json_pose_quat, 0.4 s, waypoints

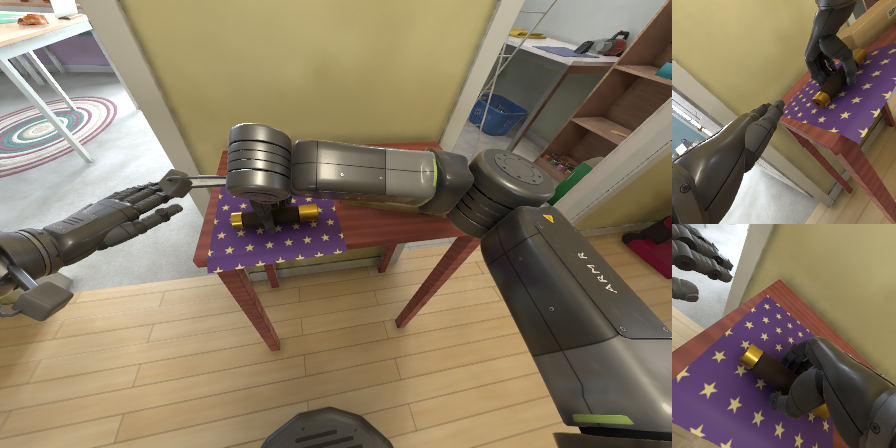R 560 49 19, 0 0 -100, 100 8 0, 42, tips 15 19 124, 21 75 125, 4 75 125, -13 75 122, -28 78 109. L 523 242 23, 34 -17 -92, -83 40 -39, 29, tips 55 -104 74, 26 -143 97, 5 -153 102, -17 -145 97, -40 -123 85. Base. Head -10 32. Camera 230 -14 365, 64 -15 -75, -17 -98 5
{"right": {"position": [0.560, 0.049, 0.019], "rotation": [0.001, 0.680, 0.733, 0.002], "gripper": 0.042, "thumb": [0.015, 0.019, 0.124], "index": [0.021, 0.075, 0.125], "middle": [0.004, 0.075, 0.125], "ring": [-0.013, 0.075, 0.122], "little": [-0.028, 0.078, 0.109]}, "left": {"position": [0.523, 0.242, 0.023], "rotation": [0.102, -0.521, 0.831, -0.168], "gripper": 0.029, "thumb": [0.055, -0.104, 0.074], "index": [0.026, -0.143, 0.097], "middle": [0.005, -0.153, 0.102], "ring": [-0.017, -0.145, 0.097], "little": [-0.040, -0.123, 0.085]}, "base": [0.000, 0.000, 0.000], "head": [-0.178, 0.556]}

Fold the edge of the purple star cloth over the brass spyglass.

{"right": {"position": [0.549, 0.033, 0.049], "rotation": [0.060, 0.691, 0.717, 0.060], "gripper": 0.054, "thumb": [0.015, 0.012, 0.124], "index": [0.021, 0.081, 0.125], "middle": [0.004, 0.081, 0.125], "ring": [-0.013, 0.082, 0.122], "little": [-0.027, 0.083, 0.109]}, "left": {"index": [0.027, -0.143, 0.097]}}
